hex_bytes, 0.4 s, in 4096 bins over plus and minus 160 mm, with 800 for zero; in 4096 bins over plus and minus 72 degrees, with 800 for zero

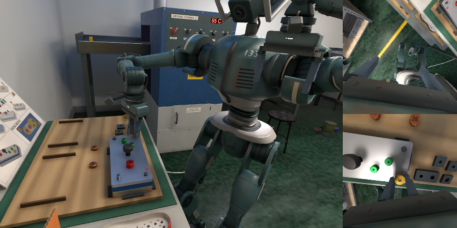R -112 361 640, 0 100 0, -61 0 79, 27. L 288 111 500, 0 100 0, -70 0 71, 110. Base. Camera 444, 3 40 92, 100 -6 0

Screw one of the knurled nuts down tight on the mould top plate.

8018078038017FEDB5DF7800800800800800800000800800800
